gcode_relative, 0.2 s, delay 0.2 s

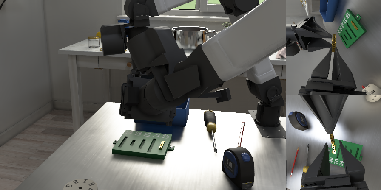R 369 -75 126, -20 47 -86, 96 27 -8, 30. L 356 -36 132, 37 -80 -48, 0 51 -86, 8. Camera 320 600 375, 10 -94 -32, -99 -11 0

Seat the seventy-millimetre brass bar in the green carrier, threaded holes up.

T1 G91 G1 X0.0 Y0.0 Z0.0 A-0.2 B0.0 C-0.2 S29.7
T2 G91 G1 X-0.4 Y0.0 Z-0.4 A-0.4 B0.8 C0.4 S0.0
